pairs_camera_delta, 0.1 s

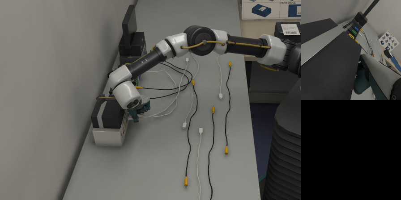R -49 71 1421, 13 78 62, 13 -63 76, 0, tips 15 39 106, 22 52 108, 6 43 69, -10 41 62, -22 39 56. Base. Camera 1815, -8 -78 -62

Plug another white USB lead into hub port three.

position x=-8 y=+1 z=-1 rotation rx=-0.2 ry=-0.4 rz=+0.0 grip=+1 thumb thumb_x=+3 thumb_y=+8 thumb_z=-4 index index_x=-1 index_y=-9 index_z=-5 middle middle_x=+0 middle_y=+0 middle_z=+1 ring ring_x=+0 ring_y=+0 ring_z=+0 little little_x=+0 little_y=+0 little_z=+0 | base forward=+0 left=+0 turn_left=+0.0
